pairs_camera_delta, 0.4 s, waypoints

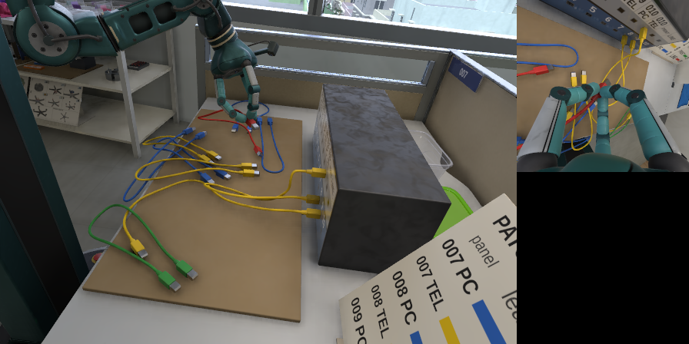R -20 -123 683, 29 95 6, -39 17 -90, 6, tips 0 -14 151, 3 2 149, -13 8 151. Base. Camera 442, 7 -82 -57

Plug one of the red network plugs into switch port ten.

position x=+13 y=+36 z=-75 rotation rx=-1.6 ry=-11.0 rz=-10.0 grip=-6 thumb thumb_x=-1 thumb_y=+8 thumb_z=-4 index index_x=+2 index_y=+1 index_z=+2 middle middle_x=+9 middle_y=-10 middle_z=-6
